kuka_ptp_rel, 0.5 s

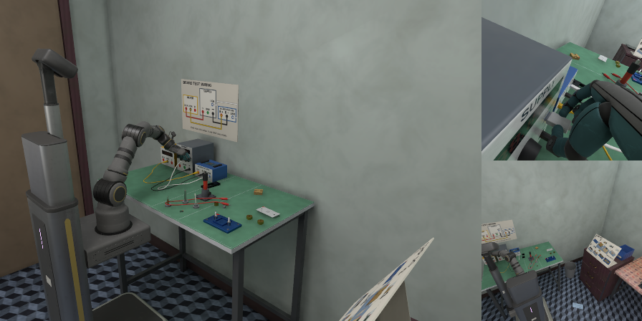R joints -15 34 23 76 -60 83 146, 566 130 76, 46 -3 -89, 2 -100 4, 5, tips 13 26 90, 16 50 92, 6 38 53. Torso joints 369. Base. Camera -568 -1264 649, 71 63 -30, 67 -74 2

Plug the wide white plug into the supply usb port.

PTP_REL {A1 -0.06, A2 0.28, A3 -0.18, A4 -0.36, A5 -0.01, A6 0.08, A7 -0.18}
GRIP(0.0)
